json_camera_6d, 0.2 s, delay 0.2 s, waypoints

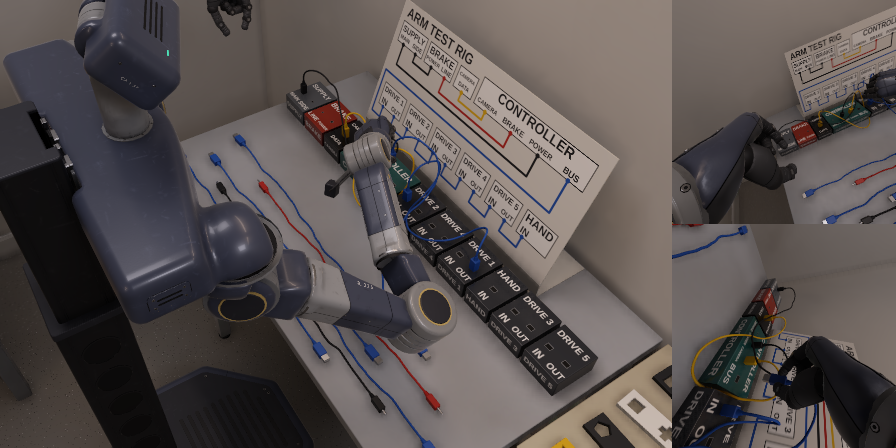R 108 -144 1436, 55 23 80, -44 -74 51, 2, tips 15 34 124, 17 59 125, 6 45 62, -10 42 56, -22 42 51. L -211 -412 1448, 18 84 51, -85 39 -35, 14, tips 15 -26 124, 15 -68 125, 7 -43 74, -10 -40 66, -21 -39 59. Base. Camera 1117, 0 -67 -74
{"right": {"position": [0.108, -0.144, 1.436], "rotation": [-0.710, 0.634, 0.307, -0.438, -0.738, 0.513], "gripper": 0.002, "thumb": [0.015, 0.034, 0.124], "index": [0.017, 0.059, 0.125], "middle": [0.006, 0.045, 0.062], "ring": [-0.010, 0.042, 0.056], "little": [-0.022, 0.042, 0.051]}, "left": {"position": [-0.211, -0.412, 1.448], "rotation": [0.499, 0.371, -0.783, -0.848, 0.394, -0.354], "gripper": 0.014, "thumb": [0.015, -0.026, 0.124], "index": [0.015, -0.068, 0.125], "middle": [0.007, -0.043, 0.074], "ring": [-0.010, -0.040, 0.066], "little": [-0.021, -0.039, 0.059]}, "base": [0.000, 0.000, 0.000]}

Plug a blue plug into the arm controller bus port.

{"right": {"position": [0.118, -0.109, 1.484], "rotation": [-0.618, 0.710, 0.339, -0.509, -0.689, 0.516], "gripper": 0.000, "thumb": [0.019, 0.063, 0.111], "index": [0.021, 0.031, 0.111], "middle": [0.006, 0.045, 0.062], "ring": [-0.010, 0.041, 0.057], "little": [-0.022, 0.042, 0.051]}, "left": {"position": [-0.210, -0.411, 1.447], "rotation": [0.498, 0.370, -0.784, -0.849, 0.395, -0.352], "gripper": 0.014, "thumb": [0.014, -0.026, 0.124], "index": [0.015, -0.068, 0.126], "middle": [0.007, -0.043, 0.074], "ring": [-0.010, -0.040, 0.066], "little": [-0.021, -0.039, 0.060]}, "base": [0.000, 0.000, 0.000]}
